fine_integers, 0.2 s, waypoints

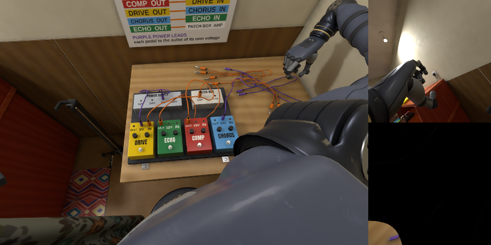R 225 -630 155, -33 12 -94, 28 96 2, 14, tips 17 27 106, 17 67 107, 7 44 74, -10 40 67, -21 39 59. L 522 285 297, 86 0 -51, -51 0 -86, 33, tips 16 -14 110, 15 -80 110, 6 -43 74, -10 -40 66, -21 -39 60. Base. Head -35 60. Camera 104 -38 599, 40 -28 -87, -58 -82 0
22474,-62955,15541,-3907,-27639,-1024,1403,1685,2666,10614,1723,6734,10729,658,4404,7433,-984,4017,6650,-2147,3935,5927,52167,28533,29702,-15885,15891,-9125,3312,1574,-1375,10959,1526,-8049,10996,642,-4325,7385,-979,-3987,6572,-2150,-3880,5963,0,0,0,-6149,10553

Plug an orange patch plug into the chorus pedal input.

22158,-64278,12826,-4462,-27137,-972,1406,1716,2643,10624,1674,6741,10728,657,4413,7433,-986,4021,6666,-2115,3940,5882,52197,28539,29709,-15886,15890,-9119,3303,1573,-1379,10965,1522,-8063,10999,643,-4327,7395,-984,-4004,6502,-2137,-3873,5977,0,0,2,-6147,10552
